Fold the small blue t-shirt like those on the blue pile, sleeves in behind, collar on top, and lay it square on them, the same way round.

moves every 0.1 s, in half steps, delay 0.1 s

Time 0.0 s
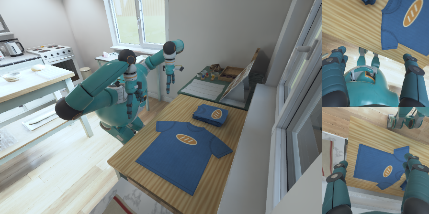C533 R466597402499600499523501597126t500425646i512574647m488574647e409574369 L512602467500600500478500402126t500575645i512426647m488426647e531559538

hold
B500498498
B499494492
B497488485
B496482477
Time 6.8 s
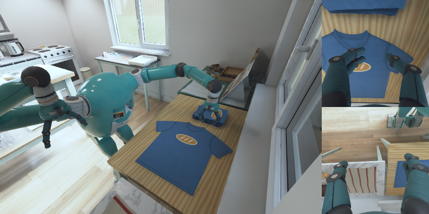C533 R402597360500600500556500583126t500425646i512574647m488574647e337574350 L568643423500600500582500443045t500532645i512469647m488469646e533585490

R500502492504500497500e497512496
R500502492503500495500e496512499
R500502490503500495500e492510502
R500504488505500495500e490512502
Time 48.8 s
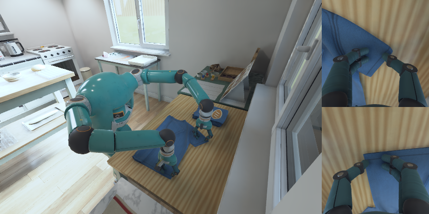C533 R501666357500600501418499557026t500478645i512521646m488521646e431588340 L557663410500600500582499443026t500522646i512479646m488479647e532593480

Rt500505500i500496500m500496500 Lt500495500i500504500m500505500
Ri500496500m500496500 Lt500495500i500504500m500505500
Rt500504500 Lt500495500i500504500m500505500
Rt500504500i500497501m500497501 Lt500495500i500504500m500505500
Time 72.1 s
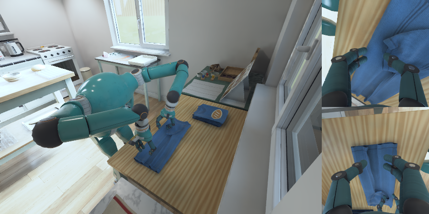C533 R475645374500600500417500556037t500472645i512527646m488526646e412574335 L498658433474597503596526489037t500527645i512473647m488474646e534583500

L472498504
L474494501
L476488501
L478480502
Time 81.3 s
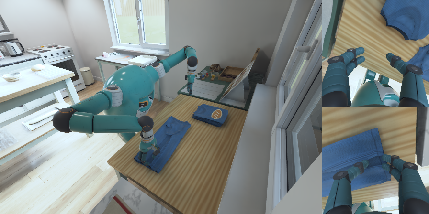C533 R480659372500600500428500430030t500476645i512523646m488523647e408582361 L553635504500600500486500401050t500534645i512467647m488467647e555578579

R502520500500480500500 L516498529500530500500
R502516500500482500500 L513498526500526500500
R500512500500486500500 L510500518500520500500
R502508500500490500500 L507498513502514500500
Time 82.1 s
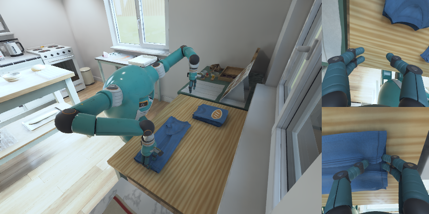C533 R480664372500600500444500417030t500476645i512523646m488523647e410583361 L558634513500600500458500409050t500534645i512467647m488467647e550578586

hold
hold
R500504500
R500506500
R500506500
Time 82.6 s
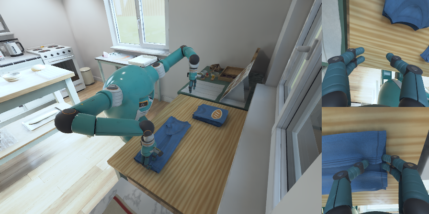C533 R480665371500600500443500418030t500476645i512523646m488523647e410583361 L557634513500600500458500409050t500534645i512467647m488467647e550578587

R500506500
hold
R500506500
Rm500501499
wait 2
Rt500499501
R498508498502500498500
R497508496509500494500t500503499i500497499m500498500
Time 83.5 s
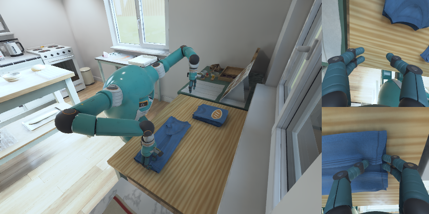C533 R480665372500600500443500418030t500476645i512523646m488523646e410583361 L557634513500600500458500409050t500534645i512467647m488467647e550578586

R497510496511500494500t500507498i500494499m500495499
R500508498t500508498m500495499
hold
R500506502t500502500m500499501
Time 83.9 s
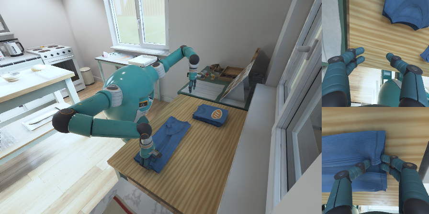C533 R480665371504600505443506418020t500482644i512519645m488520645e407583361 L557634513500600500458500409050t500534645i512467647m488467647e550578586

Rt500499501i500500501
Ri500501501
Rt500498501m500501501
hold
Ri500502501
Rt500506498i500496500m500496500
Rt500517493i500488497m500488497
Rt500527486i500479492m500479492
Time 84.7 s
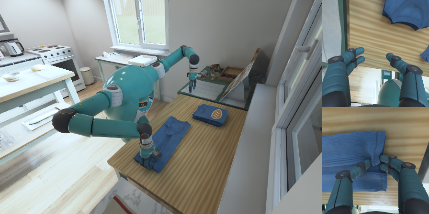C533 R480665371504600505443506418014t500485644i512516645m488516645e407583361 L557634513500600500458500409050t500534645i512467647m488467647e550578586

Rt500525486i500479491m500479491
R500504500t500519489i500482492m500483493
R500504500t500517491i500482492
R500506500i500481492
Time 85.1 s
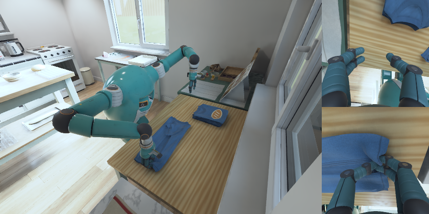C533 R480666371504600505443507418000t500497639i512509644m488505642e407583361 L557634513500600500458500409050t500534645i512467647m488467647e550578587

Rt500517490m500486493
Rt500518489i500480491m500485493
hold
hold
Rt500519489i500479490m500485492
hold
hold
Rt500519488m500484492
R500506500
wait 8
Rt500516490i500481491m500487493
R500504500t500501499i500495498m500500499
Rt500483504i500511501m500516502
Rt500476505i500517502m500521503
Rt500474505i500519502m500521503
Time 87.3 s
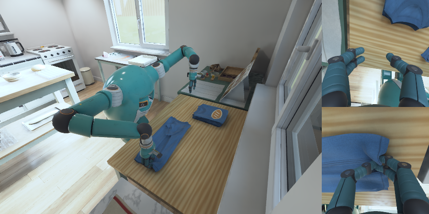C533 R480665371504600505444507418000t500494641i512510644m488507643e407583361 L557634513500600500458500409050t500534645i512467647m488467647e550578587

Rt500480503i500518503m500518503
Rt500486501i500516502m500515502
Ri500513502m500513502
Rt500504499i500501501m500501501
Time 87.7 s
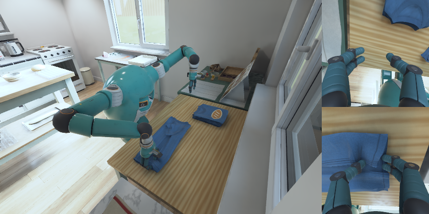C533 R481665372504600505444507418040t500467646i512525645m488524645e407583361 L557634513500600500458500409050t500534645i512467647m488467647e550578587

Rt500519496i500490499m500490499
Rt500531491i500480496m500480496
Rt500533486i500476492m500476492
R500498502498500502500t500519492i500483495m500483495
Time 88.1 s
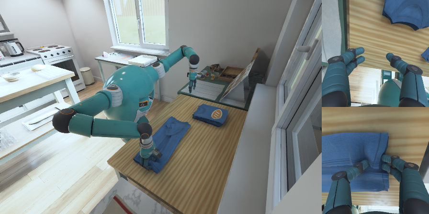C533 R480665371504600505443506418020t500482642i512518644m488518644e407583361 L557634513500600500458500409050t500534645i512467647m488467647e550578586

R500488502495500503500t500505500i500492499m500493499
R500482502495500503500t500497505i500498502m500501503
R498482500495500505500t500494505i500500502m500503503
R496482503m500504503
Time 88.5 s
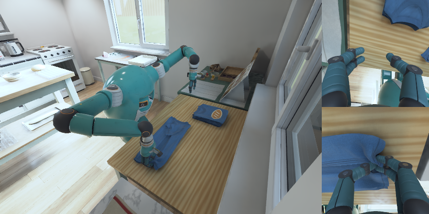C533 R480663371501600502443502418000t500493640i512509644m488506642e408583361 L557634513500600500458500409050t500534645i512467647m488467647e550578587

R495482505498500502500t500496502i500500501
R493480506t500497502i500501501m500502502
R493480507t500497502i500502501m500502501
R495488505t500497502i500502501m500502501
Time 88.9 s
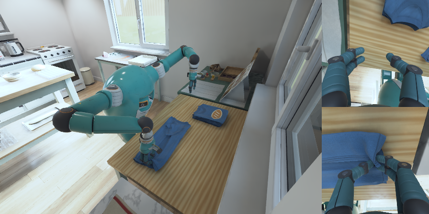C533 R479659372500600501443500418005t500488643i512510645m488510645e407582362 L557634513500600500458500409050t500534645i512467647m488467647e550578586

hold
Rm500501501
hold
Rt500495501i500507501m500507501
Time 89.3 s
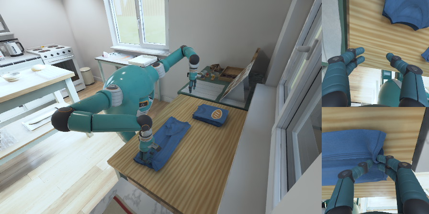C533 R478658373500600501443500418008t500486645i512511646m488511646e406582362 L557634513500600500458500409050t500534645i512467647m488467647e550578587

Rt500487501i500515501m500514501
Rm500513500
Rt500492500i500509500
hold
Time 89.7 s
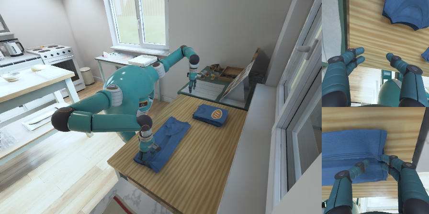C533 R478658373500600501443500418029t500476646i512523647m488522647e407582362 L557634513500600500458500409050t500534645i512467647m488467647e550578587

hold
hold
Rt500499500i500501500m500502500
hold
Rt500499500m500501500
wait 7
R498502509498500500500
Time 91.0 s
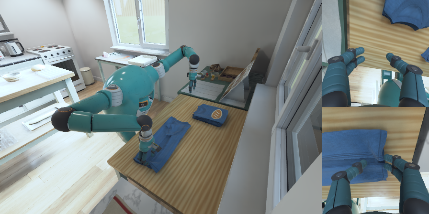C533 R478658373500600501443500418038t500472646i512527647m488527646e407582362 L557634513500600500458500409050t500534645i512467647m488467647e550578586

R497506517496500501500
R498508519494500501500
R498510513495500503500
R497514507
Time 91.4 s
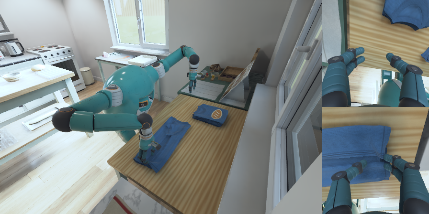C533 R478659376499600497444497418038t500472646i512527647m488527646e408582361 L557634513500600500458500409050t500534645i512467647m488467647e550578586

R498518502
R498520500
R500520500
R500514500
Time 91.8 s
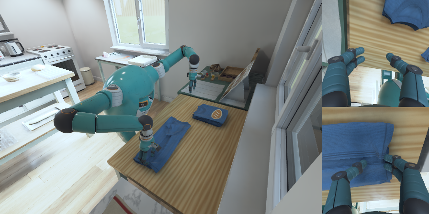C533 R477664376498600497444496418038t500472646i512527647m488527646e409583361 L557634513500600500458500409050t500534645i512467647m488467647e550578586

hold
hold
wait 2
R500504500
R500506500i500501500
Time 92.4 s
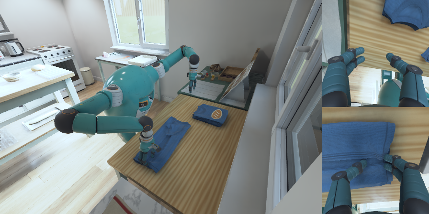C533 R477664376498600497444496418038t500472646i512527646m488527646e409583361 L557634513500600500458500409050t500534645i512467647m488467647e550578586

R500508500
hold
hold
Rt500499500
Ri500501501
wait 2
R500508500498500502500t500504500i500496500m500495500
R500508500495500503500i500495500
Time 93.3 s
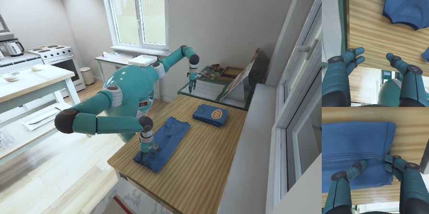C533 R478665376498600497444496418037t500472645i512527646m488527646e410583360 L557634513500600500458500409050t500534645i512467647m488467647e550578586

R500508500495500505500t500504500
Rt500504500i500495500m500495500
R498508498498500502500t500504500i500495500
R498506498m500495500
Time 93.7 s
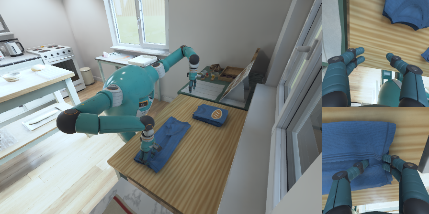C533 R478665377496600494444493418028t500476645i512522646m488522646e411583360 L557634513500600500458500409050t500534645i512467647m488467647e550578587

Rt500504500i500495500m500495500
Ri500495500m500495500
Rt500503501m500495500
R498508498t500503501i500495500m500495500
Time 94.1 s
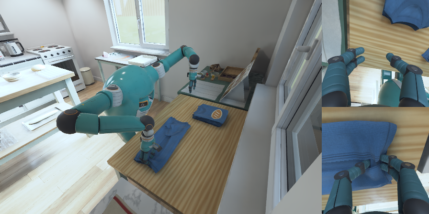C533 R478665376496600494444493418020t500480645i512517646m488517647e411583360 L557634513500600500458500409050t500534645i512467647m488467647e550578586

Rt500504500i500495500m500495500
R498508498t500504500i500495500m500495500
Rt500504500i500495500m500495500
R498506500t500504500i500495500m500495500
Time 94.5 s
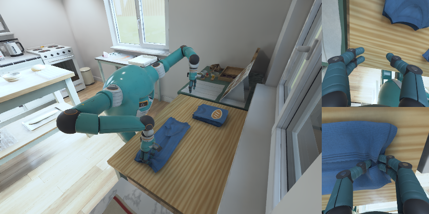C533 R478665376496600494444493418013t500483645i512513647m488513647e411583360 L557634513500600500458500409050t500534645i512467647m488467647e550578586

Rt500504500i500495500m500495500
Rt500505500i500494500m500494500
Rt500505500i500494500m500494500
Rt500505500i500493499m500494499
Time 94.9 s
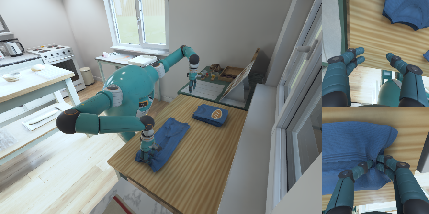C533 R478664376496600493444492418006t500486646i512510647m488509647e411583360 L557634513500600500458500409050t500534645i512467647m488467647e550578586

Rt500501499i500497499m500498499
Rt500514494i500488495m500489495
Rt500526486i500479489m500479489
Rt500533479i500473484m500473484
